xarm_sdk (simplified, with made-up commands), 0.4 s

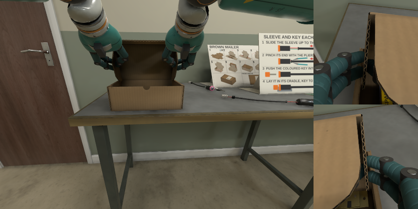R 585 -99 943, 86 -5 -50, -8 -100 -5, 0, tips 0 -6 144, 12 7 146, -12 8 146. L 588 104 944, 87 2 -49, 4 -100 3, 0, tips 0 6 144, 12 -7 146, -12 -8 146. Base. Head -4 20. Camera 187 -6 944, 94 -6 -34, -7 -100 0
right.set_servo_cartesian([585.4, -99.0, 943.2, -174.8, -59.8, -9.3])
right.set_gripper_position(0)
right.move_thumb(0.0, -6.4, 144.2)
right.move_index(11.5, 6.9, 145.8)
right.move_middle(-11.5, 7.6, 145.6)
left.set_servo_cartesian([588.4, 103.8, 943.9, 176.4, -60.3, 5.3])
left.set_gripper_position(0)
left.move_thumb(0.0, 5.9, 143.9)
left.move_index(11.5, -7.4, 145.6)
left.move_middle(-11.5, -8.2, 145.6)
base.move(0.0, 0.0, 0.0)
head.move(-3.9, 20.1)

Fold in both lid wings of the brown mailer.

right.set_servo_cartesian([587.0, -98.2, 942.1, -175.4, -59.7, -8.7])
right.set_gripper_position(2)
right.move_thumb(0.0, 19.0, 128.3)
right.move_index(11.5, -13.2, 135.0)
right.move_middle(-11.5, -13.2, 135.1)
left.set_servo_cartesian([587.5, 104.5, 944.1, 176.4, -60.3, 5.3])
left.set_gripper_position(2)
left.move_thumb(0.0, -1.0, 140.0)
left.move_index(11.5, -0.3, 142.6)
left.move_middle(-11.5, -1.2, 142.6)
base.move(0.1, 0.0, 0.0)
